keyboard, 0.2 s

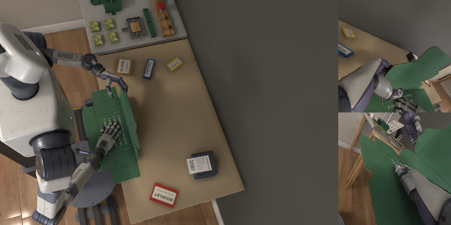R -215 1536 480, 13 94 32, 34 -35 87, 30, tips 55 104 75, 27 144 96, 4 154 100, -18 145 97, -40 122 87. L -158 1342 660, 26 34 -91, -95 -11 -31, 46, tips 15 -16 125, 21 -77 125, 5 -77 125, -13 -78 122, -27 -80 109. Base. Camera 2268, 7 92 39, 100 -8 0

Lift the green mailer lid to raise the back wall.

R> x15 index -1 -2 1 middle 0 -1 0 ring 0 -1 1 little 0 1 -1 L> a18 f3 s6 i4 l6 x1 middle -1 -1 0
